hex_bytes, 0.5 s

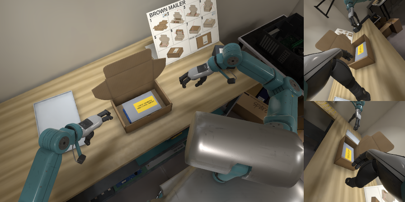R 165 760 513, -13 99 7, -99 -13 -10, 43, tips 15 18 124, 21 76 125, 4 76 125. L -221 760 299, 1 99 15, -59 13 -80, 96, tips 15 20 119, 21 -113 120, 4 -114 121. Base. Camera 913, -1 87 49, 100 1 0

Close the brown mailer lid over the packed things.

60491A77A5FE6BB47763B8007AE80080085380080085380060D6EA785A0A6C0B841947FF74D8398018D18448008EF82A800800800
